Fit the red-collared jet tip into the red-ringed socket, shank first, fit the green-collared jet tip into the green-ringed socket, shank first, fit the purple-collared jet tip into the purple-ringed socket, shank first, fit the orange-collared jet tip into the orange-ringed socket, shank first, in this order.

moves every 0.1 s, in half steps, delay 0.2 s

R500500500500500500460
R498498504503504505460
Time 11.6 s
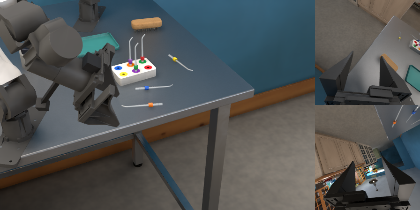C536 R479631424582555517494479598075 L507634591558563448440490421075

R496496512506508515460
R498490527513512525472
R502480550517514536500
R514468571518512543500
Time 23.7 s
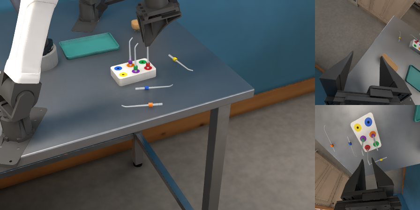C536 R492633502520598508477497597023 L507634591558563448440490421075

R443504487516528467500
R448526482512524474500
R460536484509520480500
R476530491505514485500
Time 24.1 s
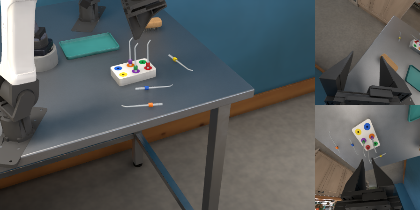C536 R484629501531595510484495599023 L507634591558563448440490421075

R488518496
R497506499504506491500
hold
hold
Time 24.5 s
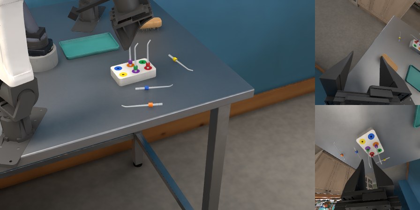C536 R479635498535593509490495599023 L507634591558563448440490421075

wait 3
R510510497499502498500
R520524495497500499500
R527532498498500501500
R530540503499498503500
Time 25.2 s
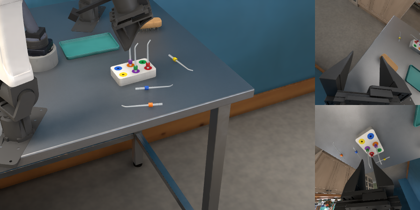C536 R479635498536593509490494599023 L507634591558563448440490421075

R533548504
R531550505
R525544504
R519538500500498504500
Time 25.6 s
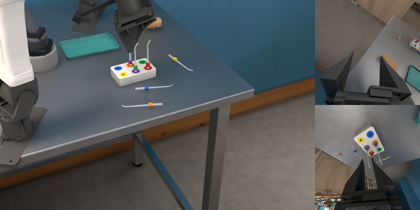C536 R482637498536593509491494599023 L507634591558563448440490421075

R511532498
hold
hold
hold
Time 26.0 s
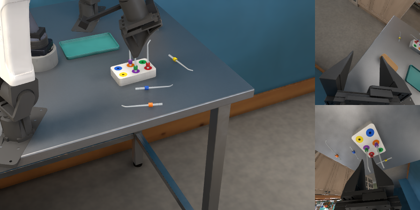C536 R485641499536593509491494599023 L507634591558563448440490421075

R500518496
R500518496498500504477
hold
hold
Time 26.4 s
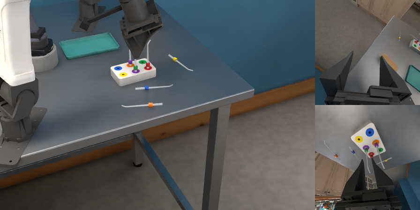C536 R486641499536593510490494599023 L507634591558563448440490421075

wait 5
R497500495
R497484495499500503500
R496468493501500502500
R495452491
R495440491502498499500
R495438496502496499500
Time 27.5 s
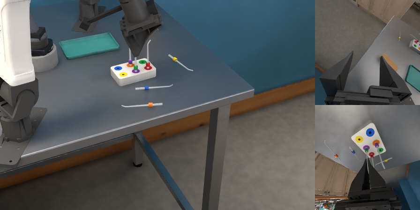C536 R486641499536593509490494599003 L507634591558563448440490421075

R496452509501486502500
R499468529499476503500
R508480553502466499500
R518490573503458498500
